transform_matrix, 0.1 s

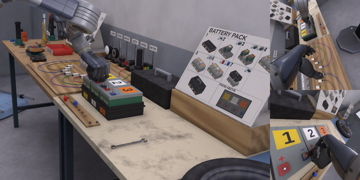R 479 -125 101, 0 0 -100, 57 -82 0, 0, tips 16 36 105, 19 58 107, 6 45 63, -10 42 56, -22 42 51. L 420 270 251, -7 25 -97, -25 93 26, 85, tips 15 3 124, 21 -97 125, 4 -97 125, -12 -98 122, -27 -94 107. Base. Camera -91 -1344 534, 50 80 -32, 86 -51 6
right matrix: 0.819 0.574 0.000 0.479 0.574 -0.819 0.000 -0.125 0.000 0.000 -1.000 0.101; gripper: 0.000; thumb: 0.016 0.036 0.105; index: 0.019 0.058 0.107; middle: 0.006 0.045 0.063; ring: -0.010 0.042 0.056; little: -0.022 0.042 0.051
left matrix: -0.966 -0.248 -0.066 0.420 -0.257 0.933 0.251 0.270 0.000 0.259 -0.966 0.251; gripper: 0.085; thumb: 0.015 0.003 0.124; index: 0.021 -0.097 0.125; middle: 0.004 -0.097 0.125; ring: -0.012 -0.098 0.122; little: -0.027 -0.094 0.107
base: 0.000 0.000 0.000

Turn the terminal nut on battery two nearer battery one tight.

right matrix: 0.819 0.574 -0.001 0.479 0.574 -0.819 0.001 -0.124 0.000 -0.001 -1.000 0.099; gripper: 0.007; thumb: 0.016 0.032 0.106; index: 0.018 0.060 0.108; little: -0.021 0.041 0.051
left matrix: -0.966 -0.248 -0.066 0.420 -0.257 0.934 0.250 0.270 -0.001 0.259 -0.966 0.251; little: -0.028 -0.097 0.106
